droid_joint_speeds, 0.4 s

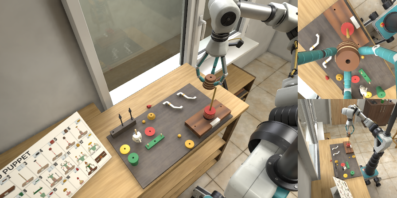R joints 133 65 -101 115 -64 106 122, 374 -255 330, 0 0 -100, -34 94 0, 46, tips 0 -29 199, 26 15 199, -24 15 199. Torso joints 311. Base. Camera 67 329 950, 51 -40 -76, -68 -73 -7

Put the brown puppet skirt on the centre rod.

[0.00, 0.11, 0.01, 0.06, 0.00, 0.05, -0.04, 0.82, 0.000, 0.000, 0.000, 0.000, 0.000, 0.000, 0.000, 0.000, 0.000, 0.000, 0.000, 0.000, 0.000]
